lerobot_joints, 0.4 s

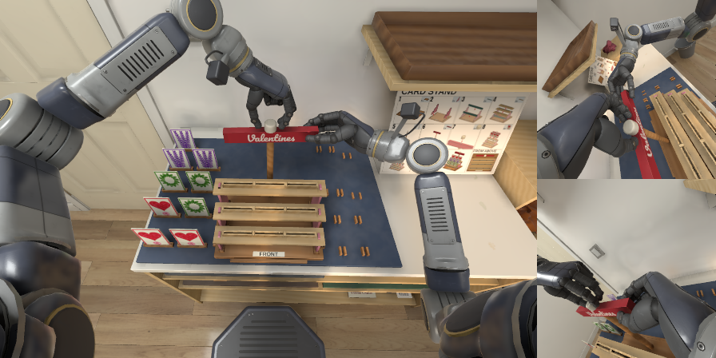R joints 58 31 -54 103 83 -61 34, 507 -98 307, -2 97 -26, 100 2 -1, 18, tips 15 31 124, 21 63 126, 4 64 125, -12 64 122, -27 66 109. L joints 23 90 -70 76 104 -77 -30, 507 -3 338, 0 1 -100, -11 99 1, 36, tips 15 -21 125, 23 -72 125, 7 -72 125, -10 -40 66, -22 -39 59. Torso joints 632. Base. Head 0 54. Camera 107 0 683, 58 0 -82, 0 -100 0
{"right_j1.pos": 58.3, "right_j2.pos": 31.0, "right_j3.pos": -54.5, "right_j4.pos": 102.5, "right_j5.pos": 83.1, "right_j6.pos": -60.7, "right_j7.pos": 34.0, "right_grip.pos": 19, "right_thumb_x.pos": 15.2, "right_thumb_y.pos": 30.5, "right_thumb_z.pos": 124.1, "right_index_x.pos": 20.5, "right_index_y.pos": 63.1, "right_index_z.pos": 125.5, "right_middle_x.pos": 3.9, "right_middle_y.pos": 63.8, "right_middle_z.pos": 125.1, "right_ring_x.pos": -12.4, "right_ring_y.pos": 64.1, "right_ring_z.pos": 121.9, "right_little_x.pos": -27.2, "right_little_y.pos": 66.1, "right_little_z.pos": 109.0, "left_j1.pos": 23.2, "left_j2.pos": 90.4, "left_j3.pos": -70.4, "left_j4.pos": 76.1, "left_j5.pos": 103.9, "left_j6.pos": -77.3, "left_j7.pos": -30.2, "left_grip.pos": 37, "left_thumb_x.pos": 15.2, "left_thumb_y.pos": -21.4, "left_thumb_z.pos": 124.8, "left_index_x.pos": 23.4, "left_index_y.pos": -72.4, "left_index_z.pos": 125.1, "left_middle_x.pos": 6.5, "left_middle_y.pos": -72.3, "left_middle_z.pos": 125.4, "left_ring_x.pos": -9.8, "left_ring_y.pos": -40.3, "left_ring_z.pos": 65.8, "left_little_x.pos": -21.5, "left_little_y.pos": -39.2, "left_little_z.pos": 59.4, "t1.pos": 631.9, "forward.pos": 0.0, "left.pos": 0.0, "turn_left.pos": 0.0, "pan.pos": 0.0, "tilt.pos": 54.5}

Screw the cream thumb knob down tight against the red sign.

{"right_j1.pos": 58.2, "right_j2.pos": 31.1, "right_j3.pos": -54.4, "right_j4.pos": 102.4, "right_j5.pos": 83.1, "right_j6.pos": -60.7, "right_j7.pos": 34.1, "right_grip.pos": 18, "right_thumb_x.pos": 15.3, "right_thumb_y.pos": 30.7, "right_thumb_z.pos": 124.0, "right_index_x.pos": 20.3, "right_index_y.pos": 63.5, "right_index_z.pos": 125.4, "right_middle_x.pos": 3.9, "right_middle_y.pos": 63.7, "right_middle_z.pos": 125.1, "right_ring_x.pos": -12.4, "right_ring_y.pos": 64.1, "right_ring_z.pos": 121.9, "right_little_x.pos": -27.2, "right_little_y.pos": 66.2, "right_little_z.pos": 109.0, "left_j1.pos": 27.0, "left_j2.pos": 100.1, "left_j3.pos": -79.7, "left_j4.pos": 93.3, "left_j5.pos": 82.9, "left_j6.pos": -67.3, "left_j7.pos": 30.4, "left_grip.pos": 38, "left_thumb_x.pos": 15.3, "left_thumb_y.pos": -21.4, "left_thumb_z.pos": 124.8, "left_index_x.pos": 23.4, "left_index_y.pos": -72.5, "left_index_z.pos": 125.1, "left_middle_x.pos": 6.5, "left_middle_y.pos": -72.4, "left_middle_z.pos": 125.3, "left_ring_x.pos": -9.9, "left_ring_y.pos": -40.3, "left_ring_z.pos": 64.9, "left_little_x.pos": -21.3, "left_little_y.pos": -39.0, "left_little_z.pos": 59.5, "t1.pos": 631.2, "forward.pos": 0.0, "left.pos": 0.0, "turn_left.pos": 0.0, "pan.pos": 0.1, "tilt.pos": 54.4}
